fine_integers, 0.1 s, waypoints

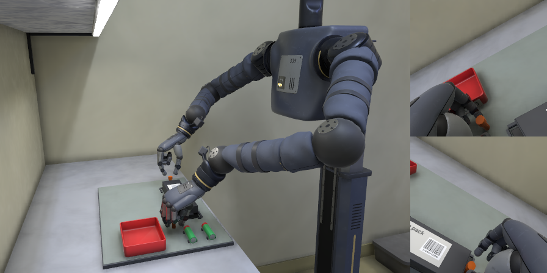R 471 -187 76, 4 18 -98, 100 -1 4, 12, tips 15 28 125, 15 66 125, 7 44 75, -10 40 66, -21 39 59. L 525 101 31, 7 -20 -98, -100 0 -7, 11, tips 15 -29 125, 15 -65 125, 7 -44 74, -10 -40 66, -21 -39 59. Base. Camera 716 955 477, -30 -92 -23, -95 31 -1
47101,-18716,7566,-21504,-21424,-2327,1223,1510,2761,12466,1521,6575,12539,655,4394,7469,-951,4004,6586,-2136,3884,5929,52463,10112,3141,21345,-21554,2994,1101,1487,-2866,12455,1520,-6528,12538,655,-4405,7356,-999,-4025,6609,-2124,-3940,5904,0,0,0

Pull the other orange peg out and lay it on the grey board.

47165,-18646,7626,-21411,-21457,-2360,1223,1482,2786,12460,1492,6424,12536,650,4383,7405,-953,4006,6548,-2116,3886,5921,52463,10112,5141,21345,-21553,2992,954,1487,-3066,12455,1566,-6420,12532,650,-4413,7375,-1003,-4031,6554,-2100,-3929,5908,-4,0,11
